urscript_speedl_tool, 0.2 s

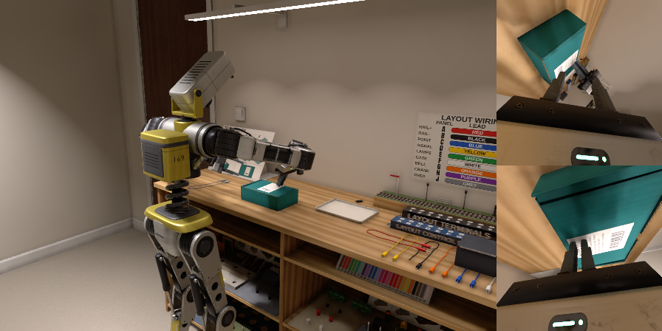R 148 559 1735, -31 91 29, -69 -1 -72, 9. L -49 491 1767, 92 38 4, 35 -87 36, 50. Base. Camera 647, 0 26 97, 100 1 0

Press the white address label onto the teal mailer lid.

speedl(in_tool([0.014, -0.001, 0.030, 0.00, 0.00, 0.00]), a=5) # right
rq_move(233) # right
speedl(in_tool([0.000, 0.000, 0.000, 0.00, 0.00, 0.00]), a=5) # left
rq_move(138) # left
set_base([0.000, 0.000, 0.00])
